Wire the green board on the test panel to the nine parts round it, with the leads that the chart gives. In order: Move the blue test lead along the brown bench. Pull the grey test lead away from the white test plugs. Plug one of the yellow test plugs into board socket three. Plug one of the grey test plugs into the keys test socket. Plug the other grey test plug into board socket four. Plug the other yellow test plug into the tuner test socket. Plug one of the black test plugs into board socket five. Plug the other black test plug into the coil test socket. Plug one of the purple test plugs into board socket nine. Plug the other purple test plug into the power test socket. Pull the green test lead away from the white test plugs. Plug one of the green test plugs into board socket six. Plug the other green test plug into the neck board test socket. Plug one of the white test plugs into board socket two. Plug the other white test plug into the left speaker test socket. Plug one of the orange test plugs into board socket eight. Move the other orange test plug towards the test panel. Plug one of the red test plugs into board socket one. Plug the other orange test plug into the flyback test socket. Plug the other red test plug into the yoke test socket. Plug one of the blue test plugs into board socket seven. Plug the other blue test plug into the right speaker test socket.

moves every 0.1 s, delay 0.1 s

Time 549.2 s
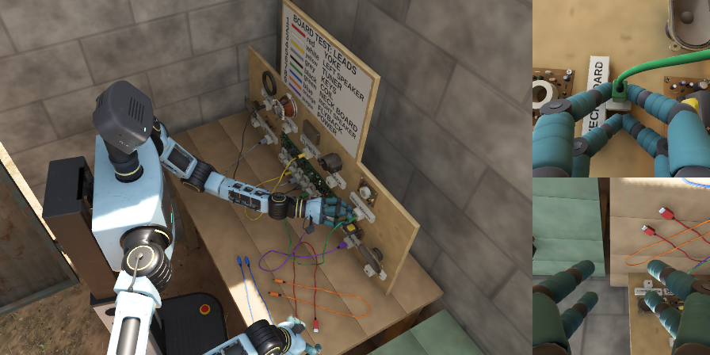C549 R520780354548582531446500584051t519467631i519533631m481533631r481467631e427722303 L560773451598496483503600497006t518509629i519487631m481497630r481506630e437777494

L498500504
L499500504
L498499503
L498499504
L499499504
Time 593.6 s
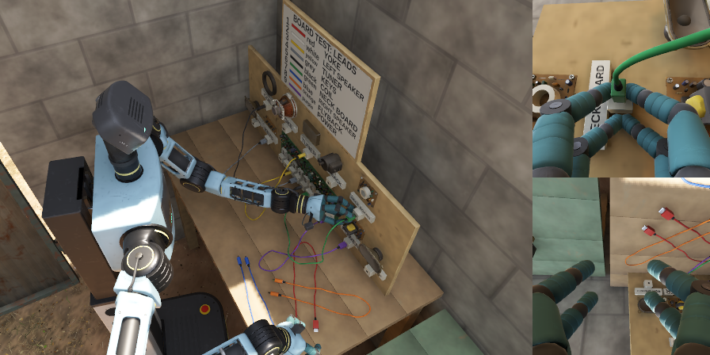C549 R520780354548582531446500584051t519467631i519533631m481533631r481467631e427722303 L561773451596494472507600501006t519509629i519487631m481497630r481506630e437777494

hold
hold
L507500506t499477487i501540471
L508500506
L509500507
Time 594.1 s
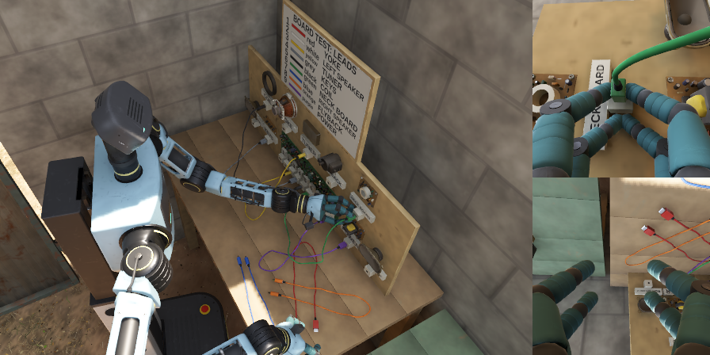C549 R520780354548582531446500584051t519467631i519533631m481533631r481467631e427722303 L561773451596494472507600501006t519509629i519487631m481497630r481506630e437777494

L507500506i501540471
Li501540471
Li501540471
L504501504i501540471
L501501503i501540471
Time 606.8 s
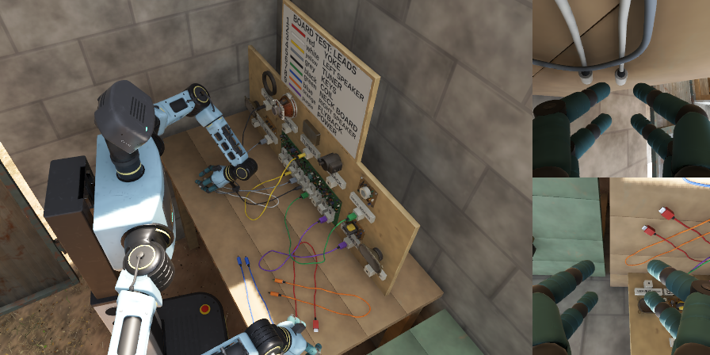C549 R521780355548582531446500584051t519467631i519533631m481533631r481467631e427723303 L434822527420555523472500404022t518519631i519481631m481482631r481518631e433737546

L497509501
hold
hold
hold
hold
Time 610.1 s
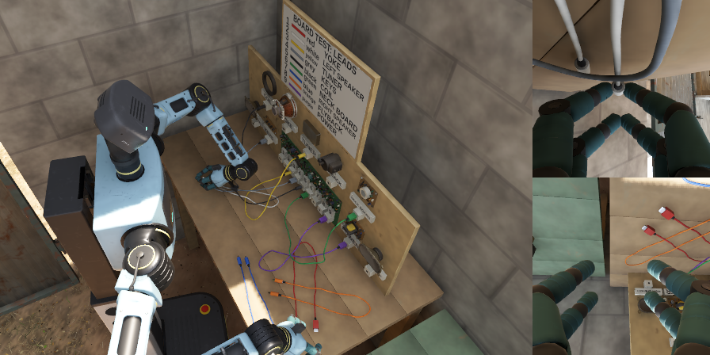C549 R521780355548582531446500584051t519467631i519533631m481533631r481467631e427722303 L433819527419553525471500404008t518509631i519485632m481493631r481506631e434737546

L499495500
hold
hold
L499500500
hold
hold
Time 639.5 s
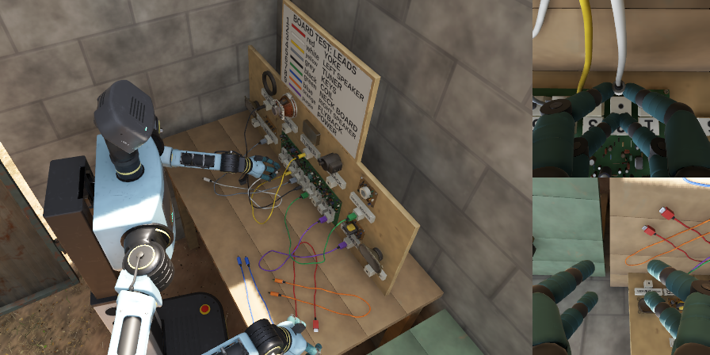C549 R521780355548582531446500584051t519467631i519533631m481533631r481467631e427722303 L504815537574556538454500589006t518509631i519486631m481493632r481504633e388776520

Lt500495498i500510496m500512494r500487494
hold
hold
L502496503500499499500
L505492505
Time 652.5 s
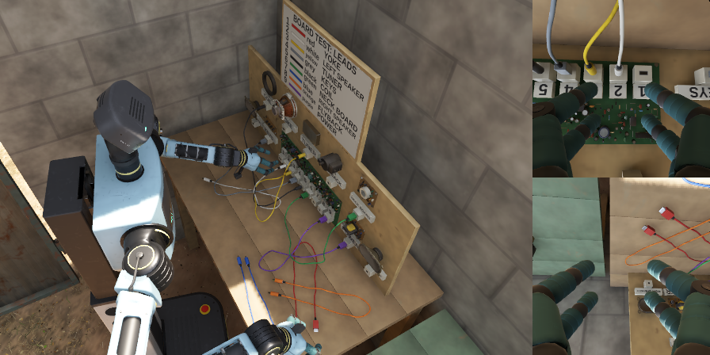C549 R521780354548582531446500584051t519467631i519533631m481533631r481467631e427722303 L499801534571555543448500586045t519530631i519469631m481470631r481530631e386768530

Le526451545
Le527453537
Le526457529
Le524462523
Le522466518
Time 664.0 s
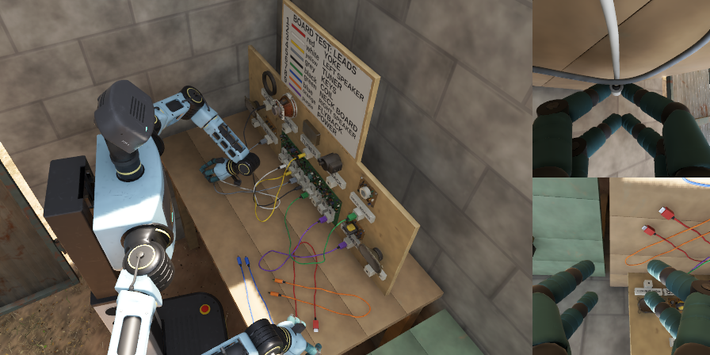C549 R521780355548582531446500584051t519467631i519533631m481533631r481467631e427722303 L437817535422553532462500408008t518507631i519483632m481494631r481507631e427741547

L502489510500510500500e505485503
L504488515500515500500e504483504
L506487519500519499500e502484504
L507488522499523499500
L507489524499525499500
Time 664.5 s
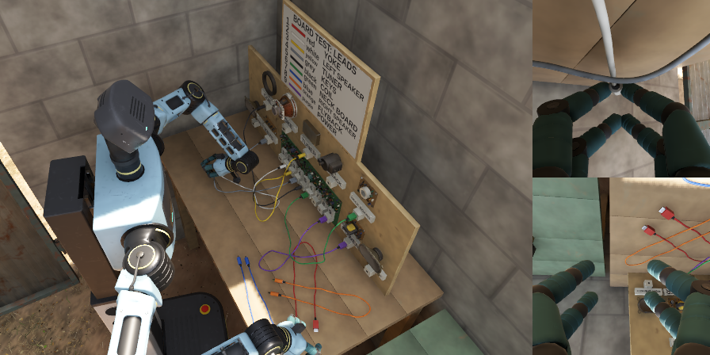C549 R521780355548582531446500584051t519467631i519533631m481533631r481467631e427722303 L438813540427554543449500414008t519507631i519483632m481495630r481506630e428736548

L507490525500526500500
L507490525500526500500
L507489525500526500500
L507489525499526499500
L508489525499525499500i501512496
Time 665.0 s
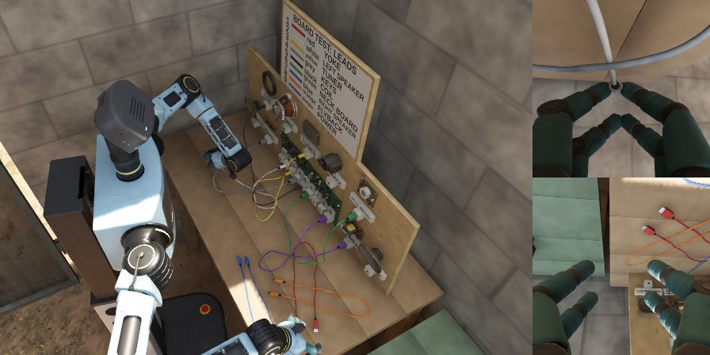C549 R521780355548582531446500584051t519467631i519533631m481533631r481467631e427722303 L442809550446555564423499436008t519507631i519483632m481495630r481506630e424731551

L507490525500525500500t499493497i501513495m500509496r500491496
L507490525500526500500t499492496i501515494m500511495r500489495
L507490525500526500500t499493497i501513495m500509496r500491496
L506491524500526499500t500492496i501515494m500511495r500489495
L505493522500526499500t500491496i501517494m500513494r500488494
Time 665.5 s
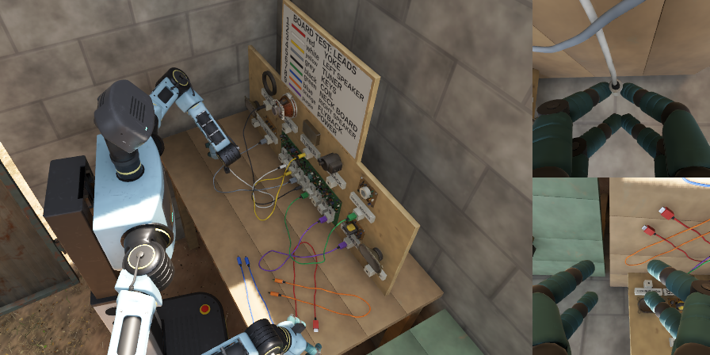C549 R521780355548582531446500584051t519467631i519533631m481533631r481467631e427722303 L446805560471556578406499465007t518506631i519483632m481495630r481506630e415727554

L503496520500526500500t500489495i501519493m500514493r500486493
L502498518500526500500t500488494i501521491m500516491r500484491
L500500517500526500500t500487494i501522490m500518490r500482491
L500501516500526499500i501522490
L499502515500526500500i501522490
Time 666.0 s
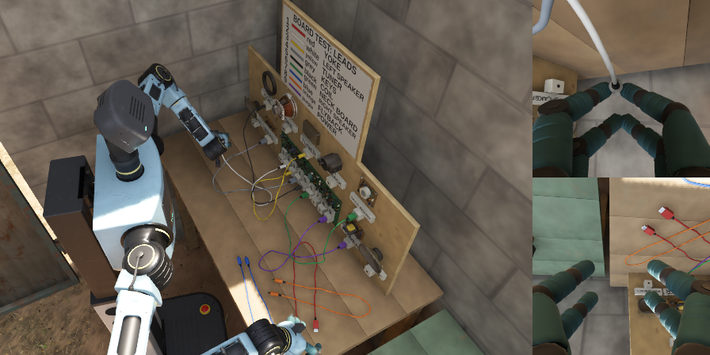C549 R521780355548582531446500584051t519467631i519533631m481533631r481467631e427722303 L448803568496556583400499496006t518506631i519484632m481495630r481506630e400724555

L499503514500526500500i501522490
Re500500499 L498503514500526500500e462486492
L499502515500527499500t500488494i501522490
L498502515500527499500i501522490
L499502516500527499500i501522490
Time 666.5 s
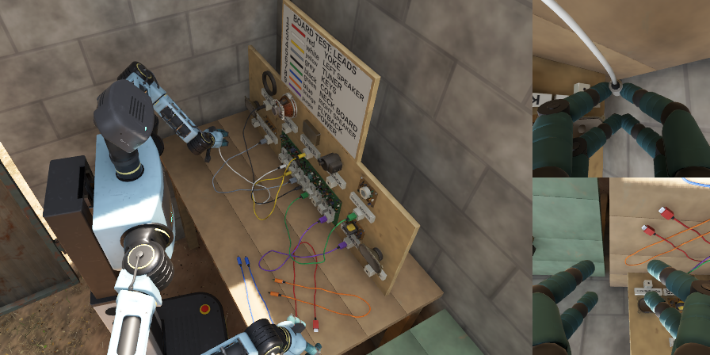C549 R521780355548582531446500584051t519467631i519533631m481533631r481467631e427722303 L449805574527556578406500533006t518506631i519484632m481495630r481506630e384720553

L499502515500526500500i501522490
L499503516500526500500i501522490
L501504516500525500500i501522490
L504505518500523500500i501522490
L509508520499520501500i501522490
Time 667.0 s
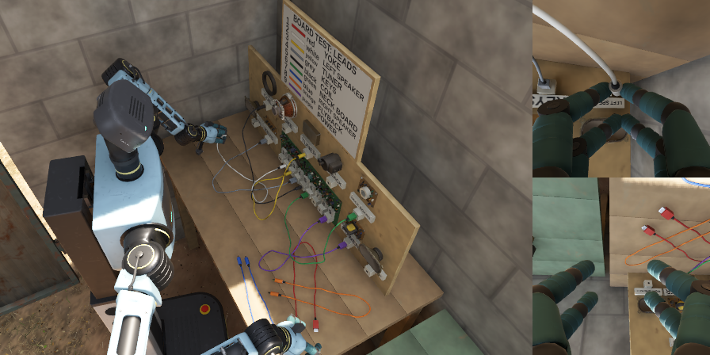C549 R520780355548582531446500584051t519467631i519533631m481533631r481467631e427722303 L451806580553555564423500564006t518506631i519484632m481495630r481506630e375715549

L515510523499518501500i501523490
L522512526499515501500i501523490
L527513528500513500500i501523490
L530514529500511500500i501523489
L531514529500510500500i501523489
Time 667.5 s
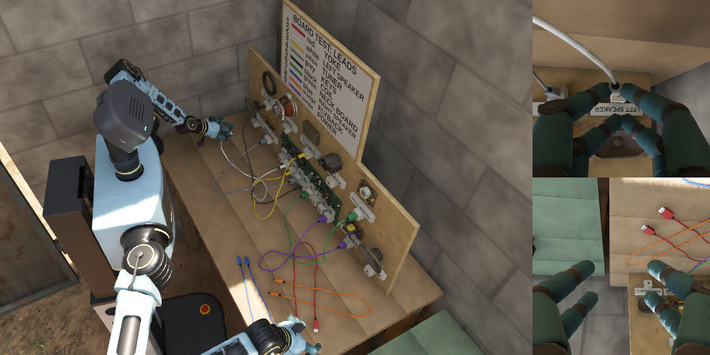C549 R520780355548582531446500584051t519467631i519533631m481533631r481467631e427722303 L456809587566556550439500579006t518506631i519484632m481495630r481506630e378717551

L529513527500509500500i501523489
L526511523500508500500i501522490
L520509518500506500500i502522490
L514506513500504500500i502522490
Li502522489
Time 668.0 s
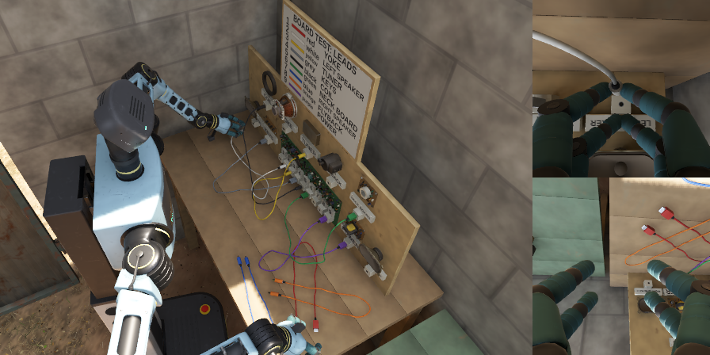C549 R521780355548582531446500584051t519467631i519533631m481533631r481467631e427722303 L469815598572556540451500587006t518506631i519484632m481495630r481506630e390722554

Lt500490495i502520491m500515492r500485492
Lt500494498i502514495m500509496r500491496
Lt500495498i502512496m500507497r500493497
Li502512496
Li502512495
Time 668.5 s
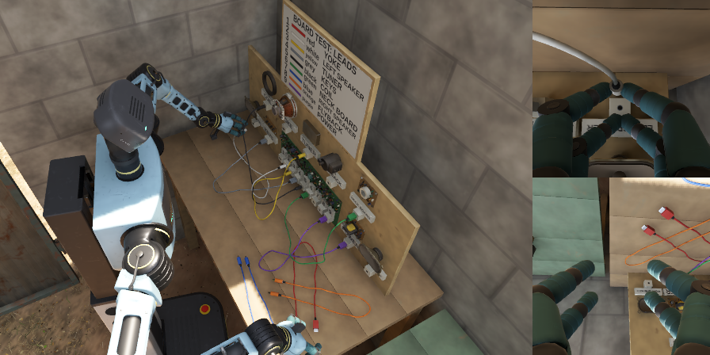C549 R521780355548582531446500584051t519467631i519533631m481533631r481467631e427722303 L471816600573556539453500588007t518507631i519484632m481495631r481506631e392723554

Li502512495m500508496
Li502512495
Li502512496
Li502512496
Li502512496
L500499500i502512496
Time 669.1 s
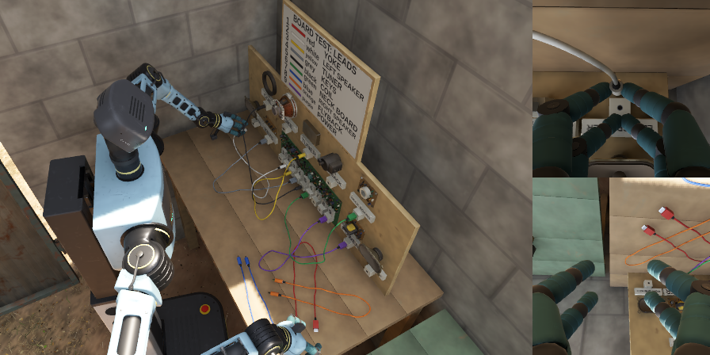C549 R521780355548582531446500584051t519467631i519533631m481533631r481467631e427722303 L471816600573556539453500588007t518507631i519484632m481494631r481506631e392723554

L502496501500501500500i502512495
L504493503i502512495
L505491505i502512495
L506490506500501500500i502511496
L506490506i502511496
L507490505500501499500i502511496
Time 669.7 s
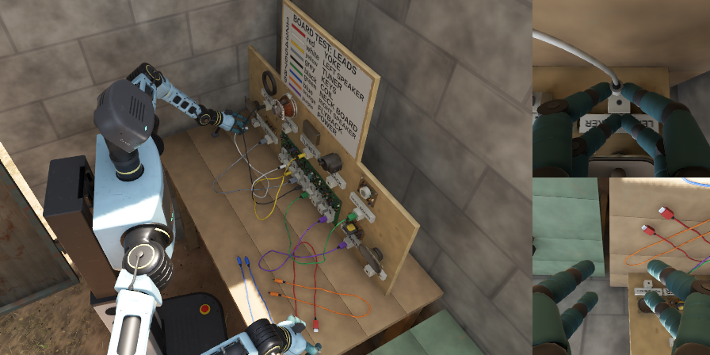C549 R521780355548582531446500584051t519467631i519533631m481533631r481467631e427722303 L473814602573556538454500589007t518507631i519484631m481494631r481506631e392723554

L507492505i502511496
L507494504501501499500i502511496
Li502511496
L502498501i502511496
Li502511496
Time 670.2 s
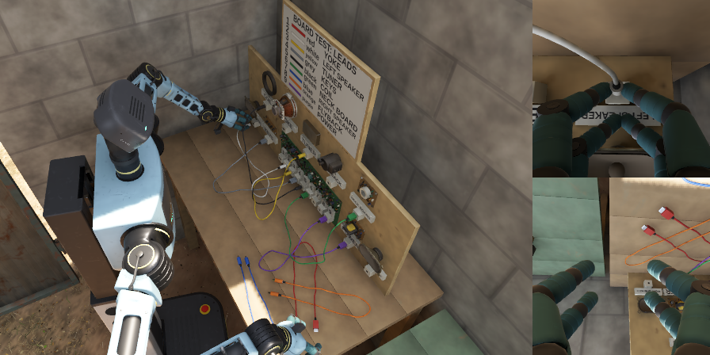C549 R521780355548582531446500584051t519467631i519533631m481533631r481467631e427722303 L475811604574555538455500589007t518507631i519484631m481494631r481506631e393723555

Lt500493497i502511496
Li502511496
Li502511496
Li502511496
Li502511496
Li502511496
Li502511496
Li502511496
Li502511496
Li502511496
Li502511496
Li502511496
Li502511496
Li502511496
Li502511496
Li503511496
Li503511496
Li503511496
Li503511496
Li503511496
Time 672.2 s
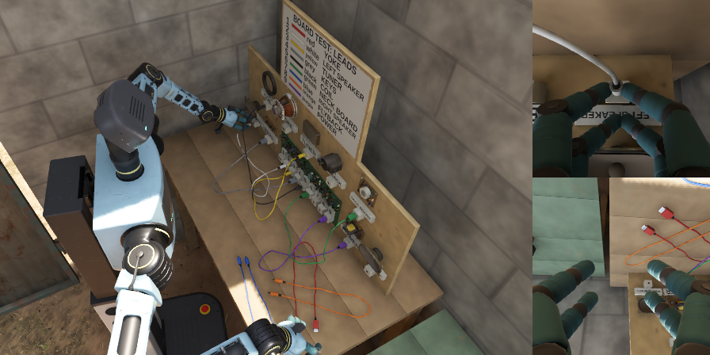C549 R521780355548582531446500584051t519467631i519533631m481533631r481467631e427722303 L476811604574555538455500589007t518507631i519484631m481494631r481506631e393723555

L500500500i503511496
L501500501i503511496
L502500501i503511496
L502499501i503511496
L502499501i503511496
L502499501i500507498m500509496r500492496
Lt500496498i500508497m500511495r500490495
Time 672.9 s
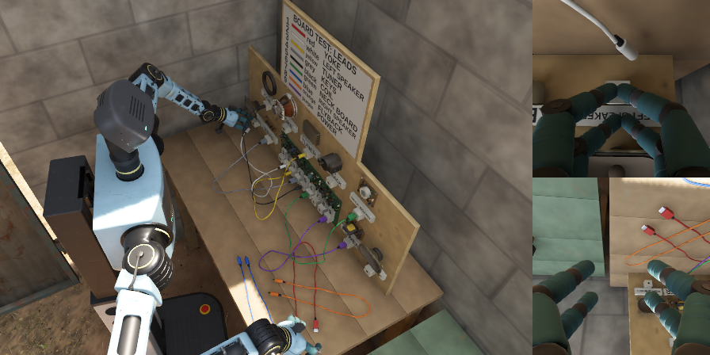C549 R521780355548582531446500584051t519467631i519533631m481533631r481467631e427722303 L477811604574555538455500589000t518503629i519490629m481494631r481506631e394723555

L501499500t500494497i500510496m500513493r500487493
Lt500493497i500512495m500515493r500486493
Lt500492496i500513494m500517491r500484492
L499499499i500514494r500483491
L496498498499500502500t500499498i500507496m500509494r500491494
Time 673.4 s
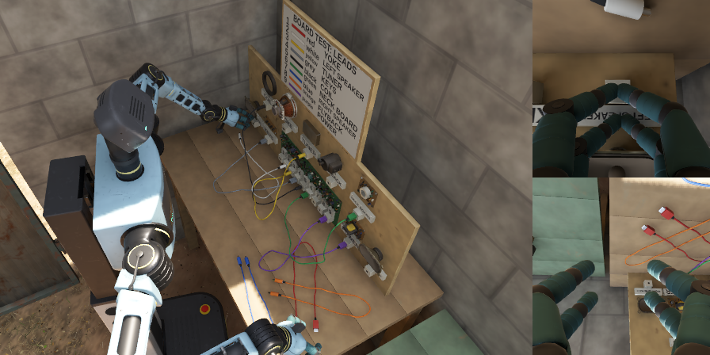C549 R521780355548582531446500584051t519467631i519533631m481533631r481467631e427722303 L477811604574555538455500589000t518502629i519491629m481495631r481506630e395723555

L492496497498500504500t500515501i500491500m500490499r500510499
L488493495497499507500t500522502i500480502m500476501r500523501
L483491493496499509500t500525502i500478502m500475501r500524501
Re500500499 L482490490495500510500i500484502r500518501e481485497
L481489489494500510500m500491500
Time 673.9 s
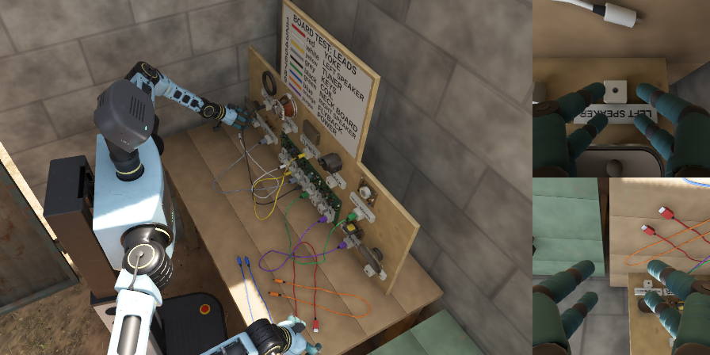C549 R521780355548582531446500584051t519467631i519533631m481533631r481467631e427722303 L473809603569562537454499589035t518525631i519474631m481475631r481525631e390722554

L484488489494501509500i500497500
L485489490494501509500m500499500r500501500
L487489490495501509500
L488490490495501510500
L486489488494501511500i500501500
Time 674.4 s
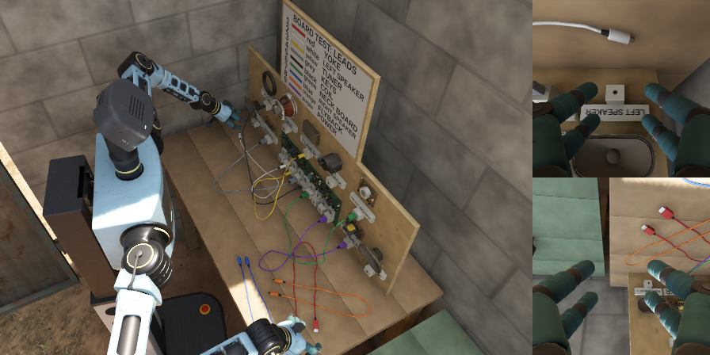C549 R521780355548582531446500584051t519467631i519533631m481533631r481467631e427722303 L467806600562572532454500589045t518530631i519469631m481469631r481530631e388712554

L479486485492501515500m500501500
L472483482490501519500e532445489
L469482480489501520500e536445485
L472484481490500519500e535454484
L478487485492500515500e527467487
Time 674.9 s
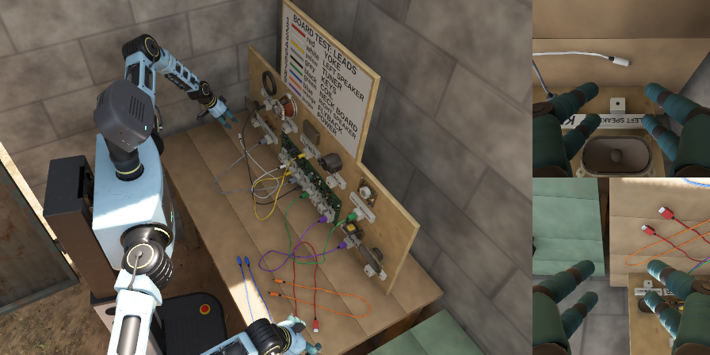C549 R521780355548582531446500584051t519467631i519533631m481533631r481467631e427723303 L457801594544587523454500589044t518530631i519470631m481470631r481530631e397693551

L484491490494500510500e519480491
L489495496497500506500e510489495
hold
hold
hold
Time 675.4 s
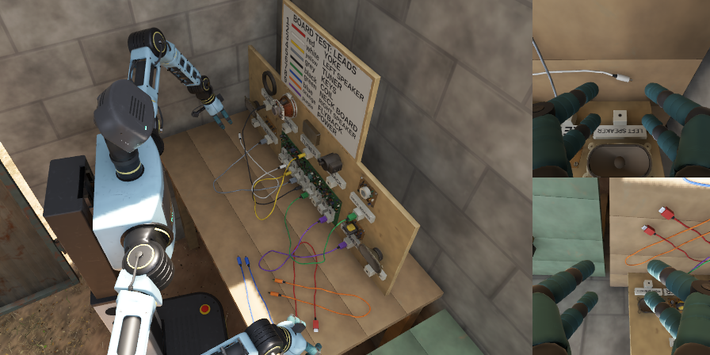C549 R521780355548582531446500584051t519467631i519533631m481533631r481467631e427723303 L452798591534593517455500589044t518530631i519470631m481470631r481530631e404685548

hold
L499499499500499499500t500496500i500503500m500503500r500497500
L499500499501497497500t500495500i500505500m500505500r500495500
L500502499503494494500t500495500m500505500
L501503499505491492500t500495500i500505500m500505500r500495500
L502505498507488489500t500498500i500503500m500503500r500498500
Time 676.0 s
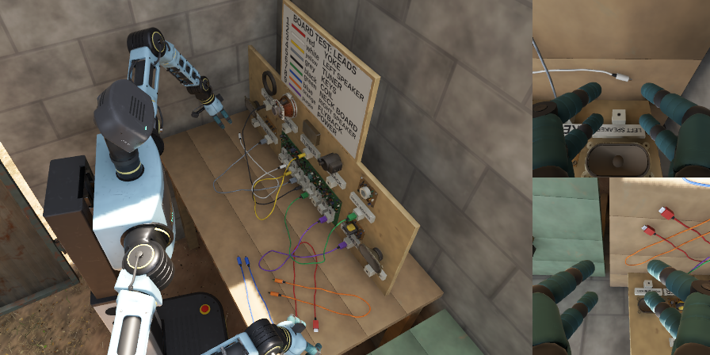C549 R521780355548582531446500584051t519467631i519533631m481533631r481467631e427723303 L452798591535592519452500588036t518526631i519474631m481474631r481527631e403685548

L502505497509486487500t500494498i500509498m500509498r500491498
L502506497511484486500t500497499i500503499m500503499r500497499
L503507496511483485500t500500501i500499500m500499500r500499500
L505508496512483486500t500502501i500497501m500497501r500502501
L507510496512482487500
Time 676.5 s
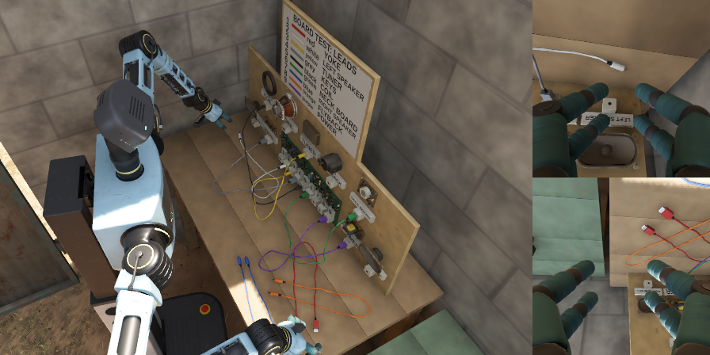C549 R521780355548582531446500584051t519467631i519533631m481533631r481467631e427723303 L453800591544582537437500577026t518521630i519479630m481480630r481521630e395690549

L510512498512481489500
L512515499511480491500
L514517500510479492500
L516520501509478494500
L517521501509477495500
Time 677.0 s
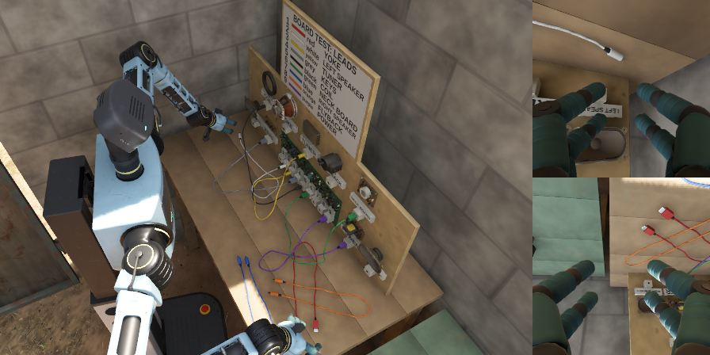C549 R521780355548582531446500584051t519467631i519533631m481533631r481467631e427723303 L457805591543568559419500559030t518523631i519477631m481477631r481523631e393703553

L517521501509477496500
L516520501508479496500
L514518501507481497500
L511514500506485498500
L507510499504490499500
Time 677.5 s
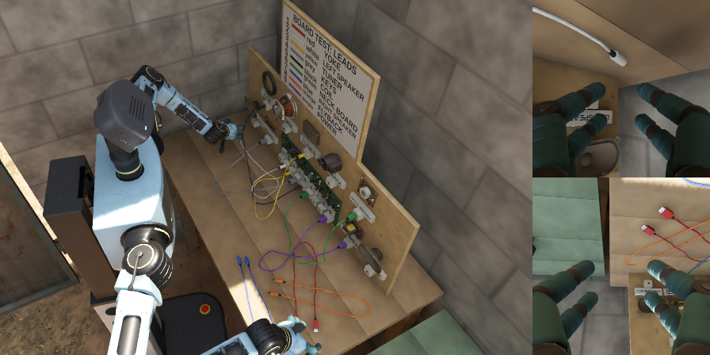C549 R521780355548582531446500584051t519467631i519533631m481533631r481467631e427723303 L464813592527558577406500533030t518523631i519477631m481477631r481523631e394728554

L504505499503494499500
hold
hold
hold
hold
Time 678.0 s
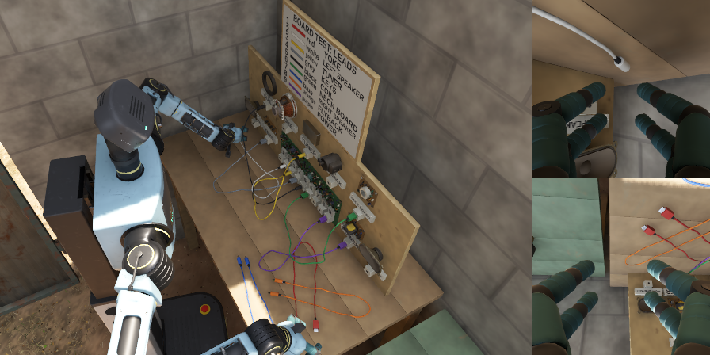C549 R521780355548582531446500584051t519467631i519533631m481533631r481467631e427723303 L466815592520555581403500524030t518523631i519477631m481477631r481523631e395737552

hold
Le495505498
Le490514494
Le486520491
L499499500e481527486
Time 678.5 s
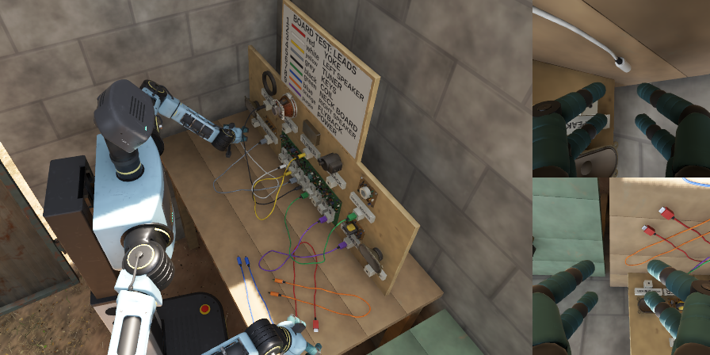C549 R521780355548582531446500584051t519467631i519533631m481533631r481467631e427723303 L466815592520555581403500524030t518523631i519477631m481477631r481523631e394738552

Le479533481
Le477539475
Le477544469
Le480548462
Le484551456
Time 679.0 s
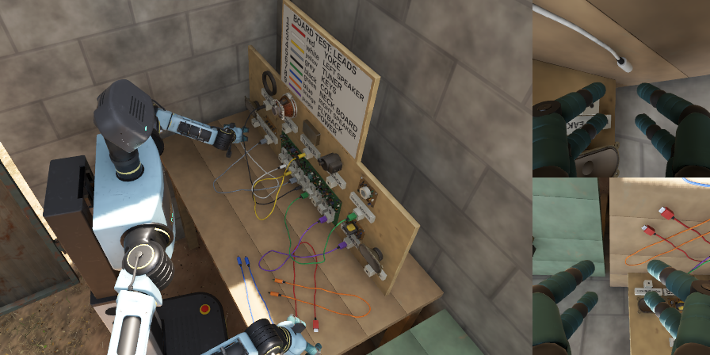C549 R521780355548582531446500584051t519467631i519533631m481533631r481467631e427723303 L466815591521555581403500525030t518523631i519477631m481477631r481523631e387751545

L497499501e490551450
Le497550446
L498500500e502541452
L498501500e503526467
Le503513482
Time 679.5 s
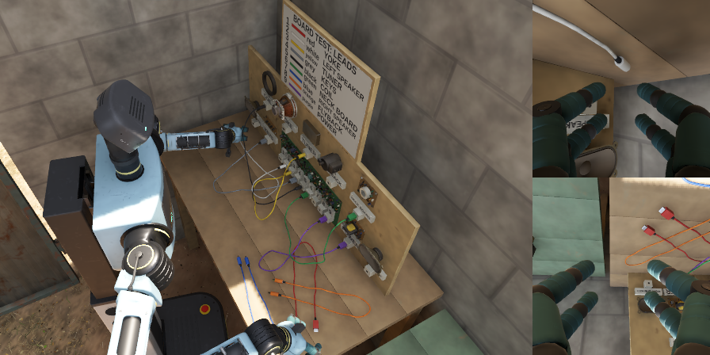C549 R521780355548582531446500584051t519467631i519533631m481533631r481467631e427723303 L466815592520555581403500524030t518523631i519477631m481477631r481523631e383769527

hold
hold
hold
hold
L498502502500499500500t500498500i500502500m500503500r500498500
L498505505t500494499i500509498m500509498r500491498
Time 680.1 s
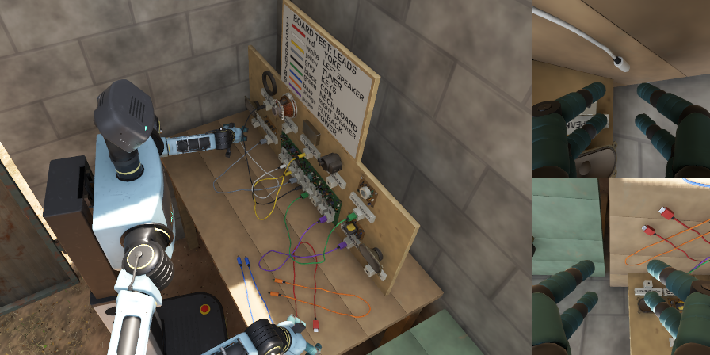C549 R521780355548582531446500584051t519467631i519533631m481533631r481467631e427723303 L466815592520555581403500524030t518523631i519477631m481477631r481523631e383773522

L499509510501498500500t500498499i500504499m500504499r500497499
L501513514501497500500t500493498i500511497m500510497r500490497
L504516516502497500500t500501501i500498501m500497501r500502501
L505518516501497500500
L506516513m500495502
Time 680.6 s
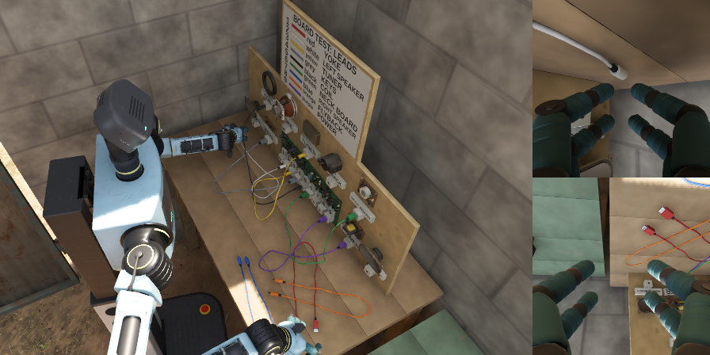C549 R521780355548582531446500584051t519467631i519533631m481533631r481467631e427723303 L466820596517554583402500521017t518518630i519484630m481484630r481516630e387773522

L505513509
L503509505
L501506503
L499504501
hold
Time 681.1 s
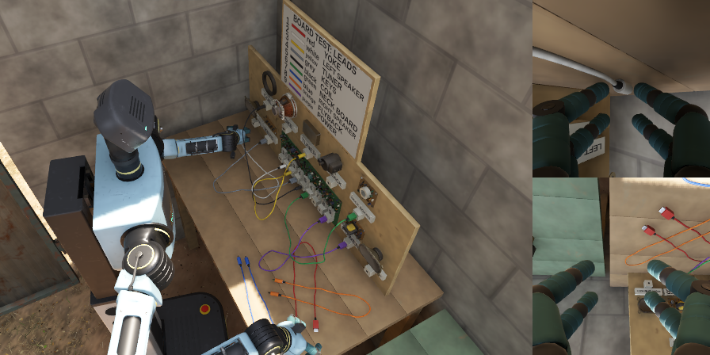C549 R521780355548582531446500584051t519467631i519533631m481533631r481467631e427723303 L468824600516553583402500520023t518520631i519481631m481480631r481520631e392775523

hold
hold
L498502499t500494500i500505500m500505500r500496500
L497503498
Lt500494500m500505500r500496500
L497504498500499500500t500494500i500506500m500505500r500496500
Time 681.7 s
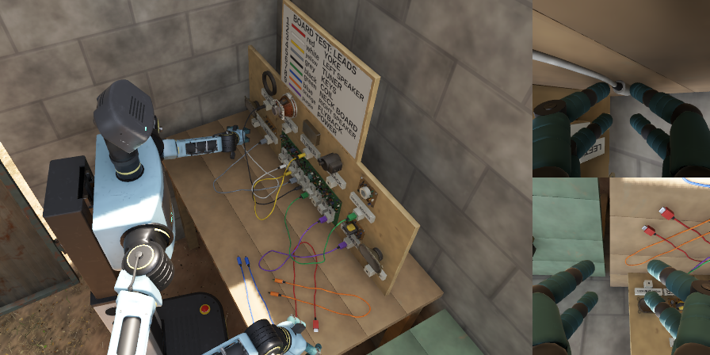C549 R521780354548582531446500584051t519467631i519533631m481533631r481467631e427723303 L468824599517553583402500520017t518515631i519481632m481484631r481517631e392775523

Lt500494500m500505500r500496501
Lt500494500i500507499m500505500r500496500
Lt500494500i500508499m500505500r500495500
Lt500500499i500503499m500505500r500494500
Lm500505500
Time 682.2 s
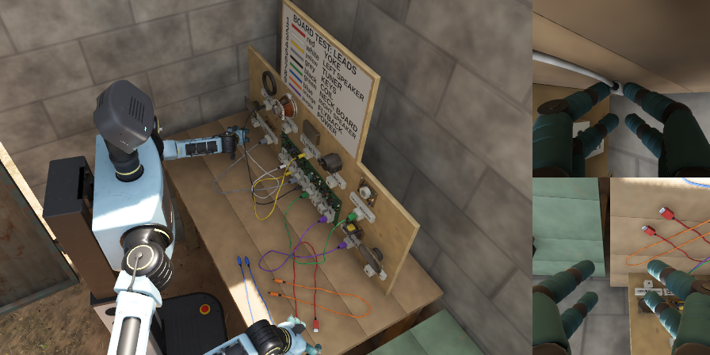C549 R521780354548582531446500584051t519467631i519533631m481533631r481467631e427723303 L468824599517552584402501519011t518509632i519482632m481490631r481512631e392775522

Lm500505500r500495500
Lt500497499i500507498m500502499r500498499
Lt500493498i500512496m500506496r500494496
Lt500493498i500513496m500507496r500493496
L498503500
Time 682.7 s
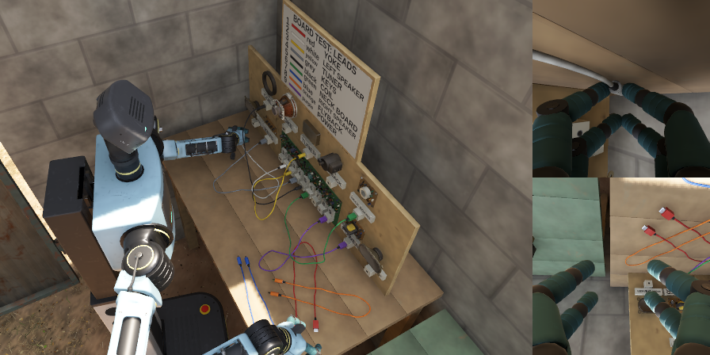C549 R521780354548582531446500584051t519467631i519533631m481533631r481467631e427723303 L468824599517552584402501519009t518508631i519482632m481494631r481507630e392775522

L497501500
L497499500
L498498501500502501500
L498495501500503501500
L499492501500506501500i500510497m500505498r500495498
